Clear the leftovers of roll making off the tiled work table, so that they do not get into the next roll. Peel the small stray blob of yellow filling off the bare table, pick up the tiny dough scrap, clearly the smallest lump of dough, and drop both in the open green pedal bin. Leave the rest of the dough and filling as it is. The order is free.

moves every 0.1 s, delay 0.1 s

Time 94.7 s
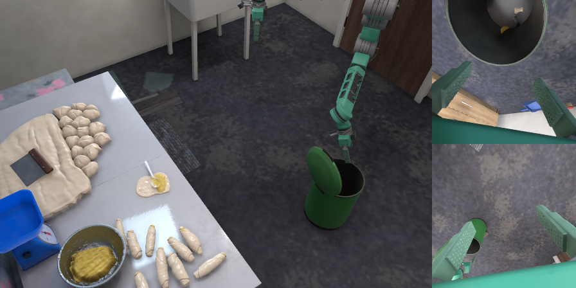C549 R544751645500600500503500600104e623714689 L659848533535592483533505594104e674754623

hold
hold
hold
hold
hold
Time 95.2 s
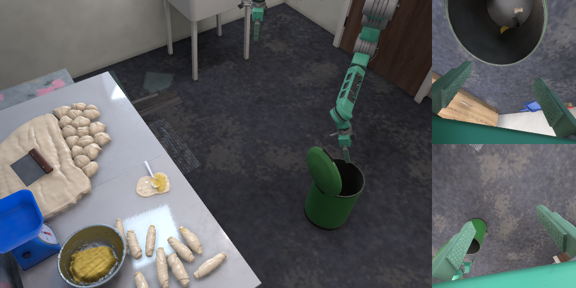C549 R544751645500600500503500600104e623714689 L659848533535592483533505594104e674754623

done
